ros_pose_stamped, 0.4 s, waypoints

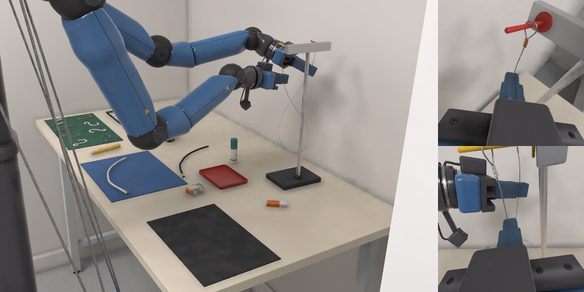R 725 23 346, 95 27 -17, 27 -96 -3, 0. L 827 20 364, 59 -71 -37, -76 -65 4, 0. Base. Camera -97 -1241 710, 40 84 -37, 90 -43 1
right_pose: {position: {x: 0.7253, y: 0.0231, z: 0.3465}, orientation: {x: -0.760, y: -0.093, z: -0.636, w: 0.100}}
right_gripper: {position: 0.0000}
left_pose: {position: {x: 0.8274, y: 0.0204, z: 0.3635}, orientation: {x: 0.756, y: -0.339, z: 0.502, w: 0.248}}
left_gripper: {position: 0.0000}
base: {forward: 0.0000, left: 0.0000, turn_left: 0.000}

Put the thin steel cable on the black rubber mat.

right_pose: {position: {x: 0.7203, y: 0.0739, z: 0.3563}, orientation: {x: -0.761, y: -0.101, z: -0.632, w: 0.109}}
right_gripper: {position: 0.0005}
left_pose: {position: {x: 0.8206, y: 0.0731, z: 0.3712}, orientation: {x: 0.762, y: -0.327, z: 0.505, w: 0.240}}
base: {forward: -0.0001, left: -0.0001, turn_left: 0.000}
